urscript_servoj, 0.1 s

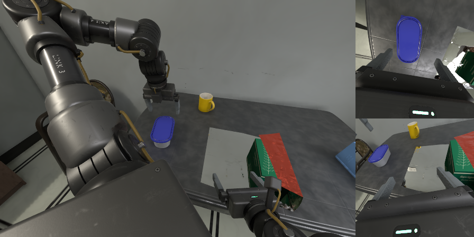R joints 62 1 -84 123 -32 -62 -89, 369 207 114, 40 83 -40, 90 -44 -1, 110. L joints 23 122 -21 132 -69 14 -8, 296 554 184, 16 10 -98, 72 -69 5, 110. Torso joints 556. Camera 92 75 544, 39 68 -62, 87 -49 0
servoj([1.0864, 0.0212, -1.4684, 2.1457, -0.5518, -1.0805, -1.5584]) # right
rq_move(0) # right
servoj([0.4013, 2.1206, -0.3599, 2.3107, -1.2006, 0.2492, -0.1335]) # left
rq_move(0) # left
set_torso([0.556])

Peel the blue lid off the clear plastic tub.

servoj([0.9656, -0.0062, -1.5700, 2.0801, -0.1329, -1.1194, -1.9713]) # right
servoj([0.3344, 2.0937, -0.3697, 2.2985, -1.2178, 0.2132, -0.0326]) # left
